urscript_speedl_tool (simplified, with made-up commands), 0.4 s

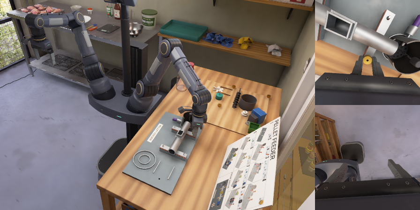R -614 661 1205, 0 100 0, -90 0 44, 110. L 238 846 852, 1 100 0, 10 0 99, 23. Base. Camera 910, 3 62 78, 100 -5 0

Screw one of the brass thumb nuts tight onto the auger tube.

right: speedl(in_tool([0.000, 0.000, 0.000, 0.00, 0.00, 0.00]), a=5)
right: rq_move(0)
left: speedl(in_tool([0.000, 0.000, 0.000, 0.02, -0.02, 1.00]), a=5)
left: rq_move(168)
set_base([0.000, 0.000, 0.000])
